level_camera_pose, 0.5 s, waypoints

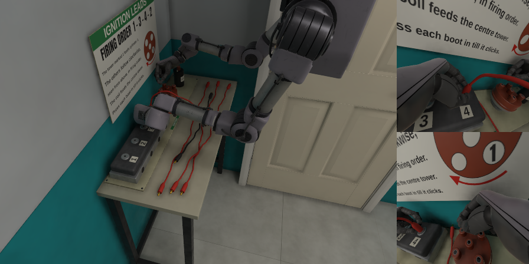R -176 703 1116, -20 65 -74, -97 0 25, 0, tips 14 45 123, 21 52 125, 5 48 124, -12 43 56, -28 40 51. L -203 732 935, 19 59 78, 97 2 -25, 13, tips 15 -33 123, 22 -63 126, 5 -60 126, -12 -43 55, -28 -40 51. Base. Camera 1647, 0 68 74, 100 -1 0
R456676529480565426403500525000t500500500i500500500m500500500r500500500l500500500 L449683484519559578597502475013t500500500i500500500m500500500r500500500l500500500 B500500500

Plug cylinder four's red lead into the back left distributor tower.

Rt504526486i499483492m500488493l500499500 L449682485518558580598500478027t500507501i500495500m500493500r500502508l501502508
